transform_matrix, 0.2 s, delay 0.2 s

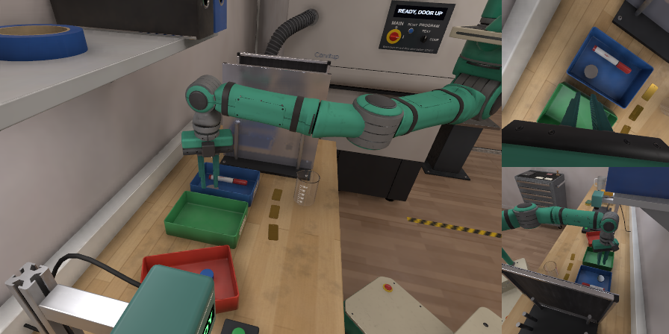R 347 719 90, 6 -3 -100, -36 -93 1, 24. Camera -270 986 588, 70 -46 -55, -53 -85 4
matrix: 0.931 -0.359 0.063 0.347 -0.358 -0.933 -0.033 0.719 0.071 0.008 -0.997 0.090; gripper: 0.024

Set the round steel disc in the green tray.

matrix: 0.843 -0.471 0.260 0.386 -0.449 -0.882 -0.142 0.698 0.296 0.003 -0.955 0.086; gripper: 0.061
